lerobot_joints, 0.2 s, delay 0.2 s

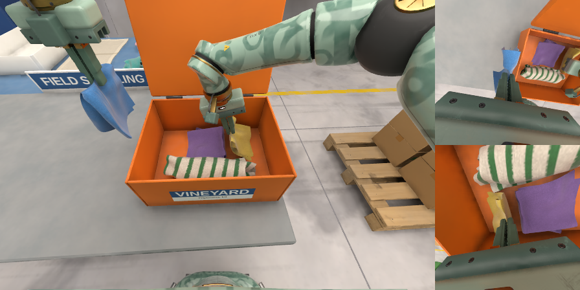R joints 117 -1 -122 75 -99 96 -144, 522 -39 89, 1 -27 -96, -3 96 -27, 3. L joints 144 43 -120 98 -93 107 -168, 482 243 280, 0 -1 -100, 0 -100 1, 3. Torso joints 289. Base. Head 0 52. Camera 162 0 467, 62 0 -78, 0 -100 0
{"right_j1.pos": 116.7, "right_j2.pos": -0.6, "right_j3.pos": -121.8, "right_j4.pos": 74.6, "right_j5.pos": -98.6, "right_j6.pos": 95.6, "right_j7.pos": -144.3, "right_grip.pos": 3, "left_j1.pos": 143.8, "left_j2.pos": 43.1, "left_j3.pos": -120.0, "left_j4.pos": 98.3, "left_j5.pos": -93.2, "left_j6.pos": 107.4, "left_j7.pos": -167.6, "left_grip.pos": 3, "t1.pos": 288.7, "forward.pos": 0.0, "left.pos": 0.0, "turn_left.pos": 0.0, "pan.pos": 0.0, "tilt.pos": 51.5}

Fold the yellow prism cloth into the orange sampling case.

{"right_j1.pos": 113.3, "right_j2.pos": -12.7, "right_j3.pos": -125.8, "right_j4.pos": 61.8, "right_j5.pos": -98.9, "right_j6.pos": 101.4, "right_j7.pos": -147.6, "right_grip.pos": 2, "left_j1.pos": 143.8, "left_j2.pos": 43.1, "left_j3.pos": -120.0, "left_j4.pos": 98.2, "left_j5.pos": -93.2, "left_j6.pos": 107.4, "left_j7.pos": -167.6, "left_grip.pos": 5, "t1.pos": 288.7, "forward.pos": 0.0, "left.pos": -0.2, "turn_left.pos": 0.0, "pan.pos": 0.0, "tilt.pos": 51.5}
